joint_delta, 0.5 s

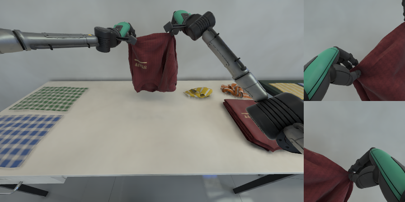R joints 84 23 -45 76 19 -42 36, 772 -103 1226, 79 15 -60, 59 12 80, 0, tips 16 39 123, 22 50 126, 3 45 125, -12 47 122, -28 49 109. L joints 125 32 -118 76 10 -24 107, 777 104 1186, 77 -20 -60, -58 15 -80, 2, tips 20 -43 123, 25 -61 126, 3 -59 126, -13 -54 123, -28 -55 109. Torso joints 225. Base. Head 0 31. Camera 155 0 1285, 77 0 -64, 0 -100 0

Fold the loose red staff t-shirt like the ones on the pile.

R570405478244551622422501t503531484i496478490m502492496r500500500l500500500 L419372501236534623482498t500469484i495521491m501511495r500501500l500501500 B500500500 E500500
